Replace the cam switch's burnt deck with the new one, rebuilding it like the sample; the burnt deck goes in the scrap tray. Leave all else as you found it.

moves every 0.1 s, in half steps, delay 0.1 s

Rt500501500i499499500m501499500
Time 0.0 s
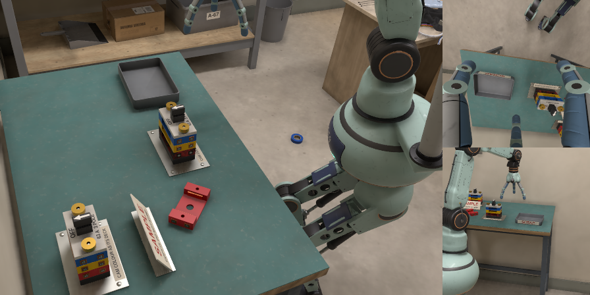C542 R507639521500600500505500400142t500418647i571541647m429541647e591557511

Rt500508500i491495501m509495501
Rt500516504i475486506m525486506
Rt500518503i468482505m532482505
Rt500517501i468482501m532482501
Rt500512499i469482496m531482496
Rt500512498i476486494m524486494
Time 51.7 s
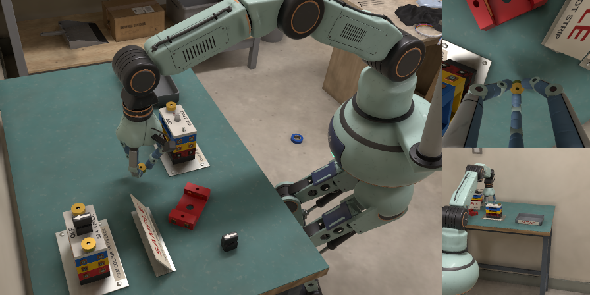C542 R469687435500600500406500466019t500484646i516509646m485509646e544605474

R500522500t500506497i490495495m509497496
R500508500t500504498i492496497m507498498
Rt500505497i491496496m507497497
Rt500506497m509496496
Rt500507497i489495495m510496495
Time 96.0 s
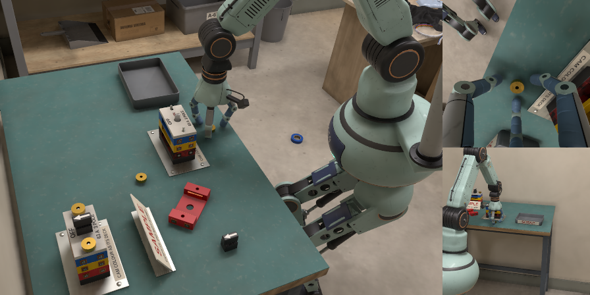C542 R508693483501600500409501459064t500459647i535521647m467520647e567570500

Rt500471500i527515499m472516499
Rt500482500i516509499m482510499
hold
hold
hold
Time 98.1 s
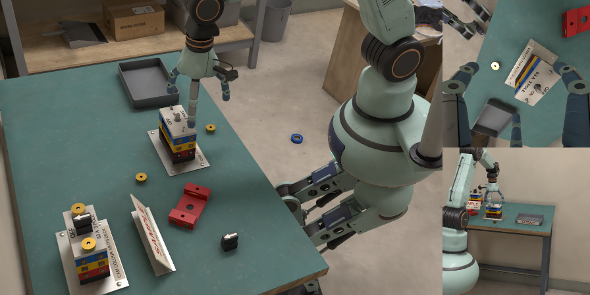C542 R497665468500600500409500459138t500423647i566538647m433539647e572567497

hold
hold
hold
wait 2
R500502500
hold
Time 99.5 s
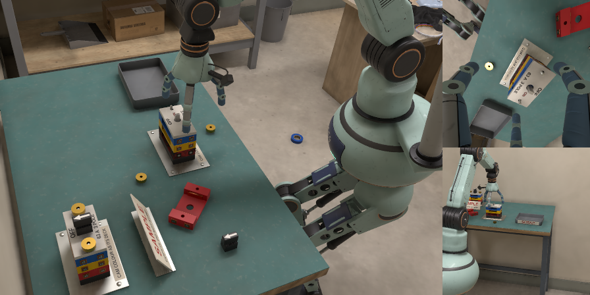C542 R495666466500600499409499459138t500423647i566538647m433539647e570569496

R499550502
R499542502
R500528500
R500514500
hold
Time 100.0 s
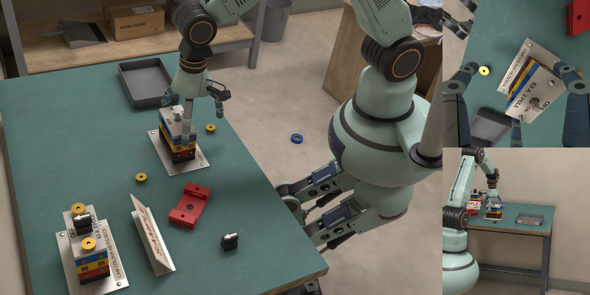C542 R495676466500600499409499459138t500423647i566538647m433539647e566572494

R500500500502500501500
hold
hold
hold
Rt500504500i492495502m508495502
Ri489494503m511494503
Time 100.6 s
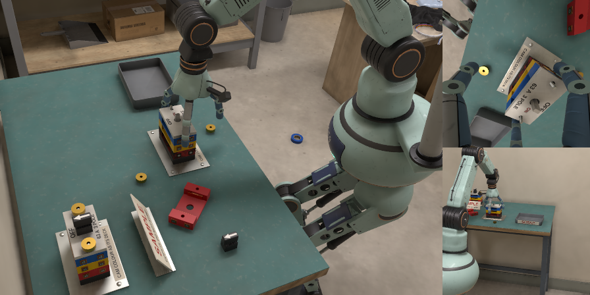C542 R495676466499600500409499459137t500423647i566538647m433538647e566572494

Ri490494502m510494502
Ri490495501m508496500
Ri489494501m508496500
Ri486493502m509496501
Ri484493502
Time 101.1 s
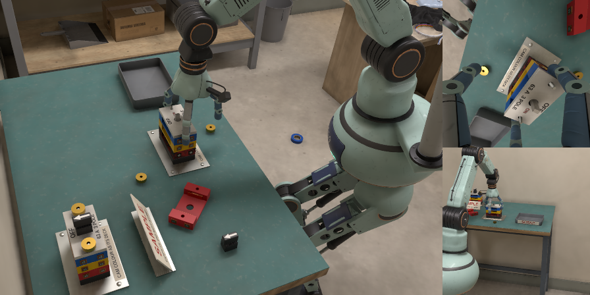C542 R495676466499600500409499459122t500427647i558532649m441532648e566572494

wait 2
R501490503i485495501
R501478503499500502500
R499458502497500505500
R499444502497500505500
R497446501497500505500
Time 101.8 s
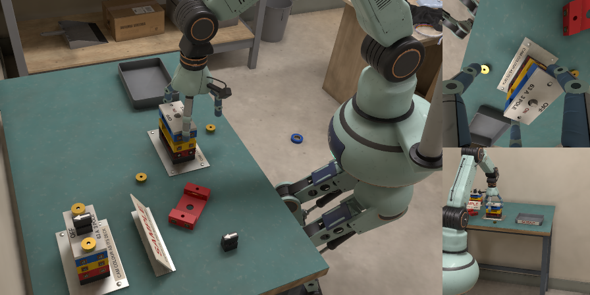C542 R495671466497600499409497459121t500427647i558532649m441531648e569569495

R498456499
R502466496
R509474491499500502500
R523484480
R541492466
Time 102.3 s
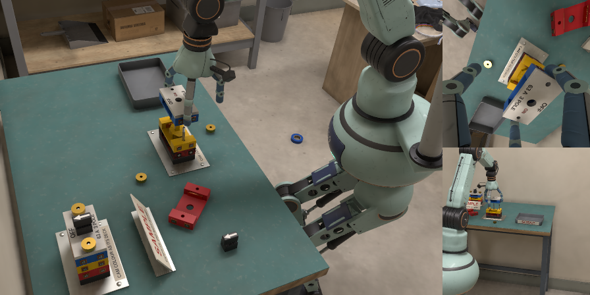C542 R495662465495600498409495459121t500427647i556530649m439531648e573567496

R559496451
R573500440
R584500432
R587500429501500498500
R587500431
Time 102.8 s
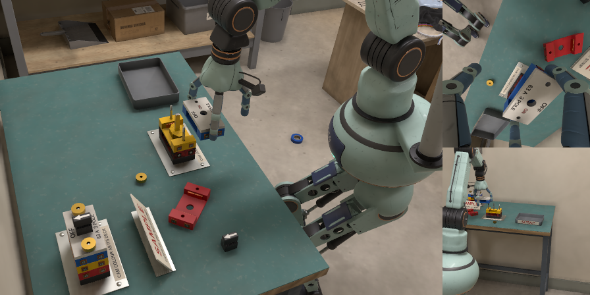C542 R514661449495600498409494459121t500427647i556530649m439531648e583562494

R578506435
R564524446
R550546460
R531568477
R514582489
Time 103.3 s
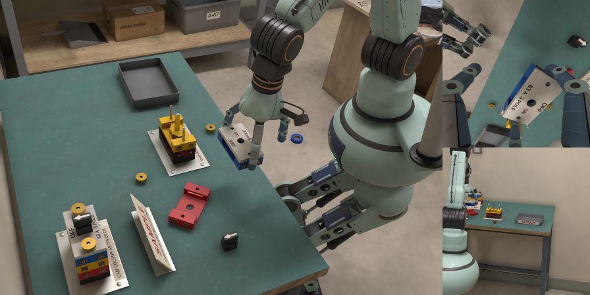C542 R531667436495600499409495459121t500427647i556530649m439531648e586561491

R504582495
R503572499
R500548500
R499528502
R499512502
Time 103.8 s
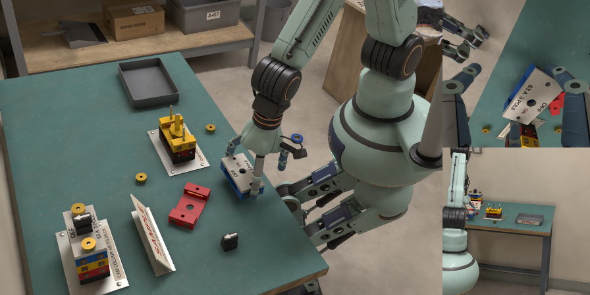C542 R533686434496600498409496459121t500427647i556530649m439531648e579566484

hold
hold
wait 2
R501506498501500498500
R504514497502500496500
R504518495500498496500
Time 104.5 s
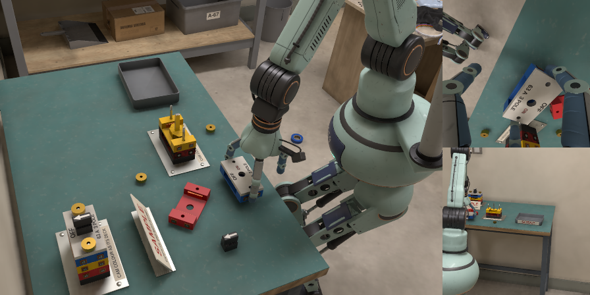C542 R533688434496600498409496459121t500427647i556530649m439531648e578567483

R503518495500498496500
R501516498
R502514501
hold
hold
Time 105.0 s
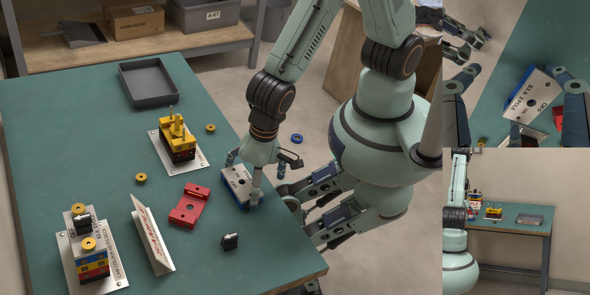C542 R534693433499600499409499458121t500427647i556530649m439531648e575570480

hold
R498502499i490498501m508499502
Ri497499501m503500501
R500500500t500499500i501501500m499501500
Rt500496500i503502500m498502500
Rt500494499i504503500m496503500
R500498500i507506499m495505499
